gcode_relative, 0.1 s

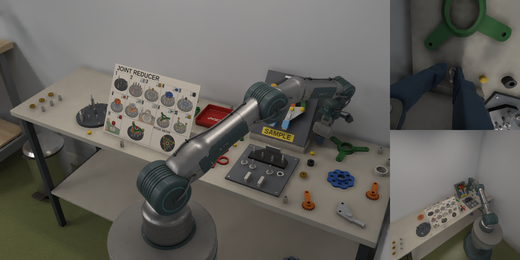R 752 -142 875, -3 17 -98, -98 -20 0, 17. Base. Camera -535 -681 1911, 59 56 -59, 66 -75 -5

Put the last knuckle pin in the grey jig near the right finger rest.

G91 G1 X0.0 Y0.4 Z0.2 A0.0 B0.0 C0.0 S0.4
